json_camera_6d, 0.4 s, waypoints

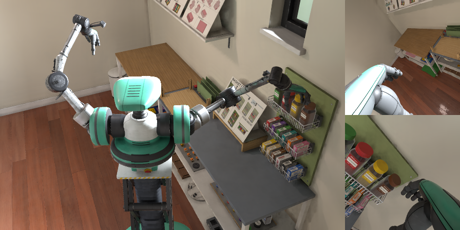R 590 -50 1536, 23 86 46, 91 -36 21, 74, tips 15 2 124, 21 91 125, 4 91 125, -13 92 122, -27 92 108. L -429 -371 1779, 4 80 60, -1 60 -80, 96, tips 15 12 123, 21 -106 124, 4 -106 125, -13 -107 122, -28 -104 102. Base. Camera 1543, -4 -80 -60
{"right": {"position": [0.590, -0.050, 1.536], "rotation": [-0.344, -0.368, 0.864, 0.910, -0.358, 0.210], "gripper": 0.074, "thumb": [0.015, 0.002, 0.124], "index": [0.021, 0.091, 0.125], "middle": [0.004, 0.091, 0.125], "ring": [-0.013, 0.092, 0.122], "little": [-0.027, 0.092, 0.108]}, "left": {"position": [-0.429, -0.371, 1.779], "rotation": [0.999, -0.026, -0.031, -0.009, 0.598, -0.802], "gripper": 0.096, "thumb": [0.015, 0.012, 0.123], "index": [0.021, -0.106, 0.124], "middle": [0.004, -0.106, 0.125], "ring": [-0.013, -0.107, 0.122], "little": [-0.028, -0.104, 0.102]}, "base": [0.000, 0.000, 0.000]}

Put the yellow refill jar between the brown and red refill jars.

{"right": {"position": [0.562, -0.015, 1.496], "rotation": [-0.344, -0.365, 0.865, 0.911, -0.352, 0.214], "gripper": 0.074, "thumb": [0.015, 0.002, 0.124], "index": [0.021, 0.091, 0.125], "middle": [0.004, 0.091, 0.125], "ring": [-0.013, 0.092, 0.122], "little": [-0.027, 0.093, 0.108]}, "left": {"position": [-0.429, -0.371, 1.780], "rotation": [0.999, -0.026, -0.031, -0.010, 0.598, -0.801], "gripper": 0.096, "thumb": [0.015, 0.012, 0.123], "index": [0.021, -0.106, 0.124], "middle": [0.004, -0.106, 0.125], "ring": [-0.013, -0.107, 0.122], "little": [-0.028, -0.104, 0.102]}, "base": [0.000, 0.000, 0.000]}
